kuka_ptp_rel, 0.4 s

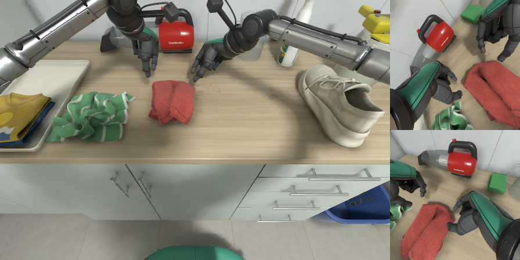R joints 86 33 -84 79 88 -47 51, 609 0 948, -23 57 -79, 97 14 -18, 23, tips 15 20 124, 16 72 125, 6 44 74, -10 40 65, -21 39 59. L joints 79 33 -63 85 55 -84 34, 604 130 966, -16 8 -98, -97 16 17, 17, tips 15 -24 124, 15 -69 125, 7 -43 74, -10 -40 66, -21 -39 60. Torso joints 249. Base. Head 0 46. Camera 131 0 1293, 60 0 -80, 0 -100 0

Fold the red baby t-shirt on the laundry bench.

R: PTP_REL {A1 -2.00, A2 -2.08, A3 1.19, A4 -3.50, A5 2.71, A6 0.86, A7 -1.96}
R: GRIP(19.5)
R: SET_thumb({thumb_x 0.0, thumb_y -2.5, thumb_z 0.6})
R: SET_index({index_x -0.9, index_y 4.3, index_z 0.7})
R: SET_middle({middle_x 0.0, middle_y 0.0, middle_z 1.0})
R: SET_ring({ring_x 0.0, ring_y -0.6, ring_z 1.6})
R: SET_little({little_x -0.1, little_y 0.0, little_z 1.7})
L: PTP_REL {A1 -0.03, A2 -4.54, A3 -1.31, A4 -5.06, A5 -1.34, A6 1.27, A7 -0.48}
L: GRIP(16.7)
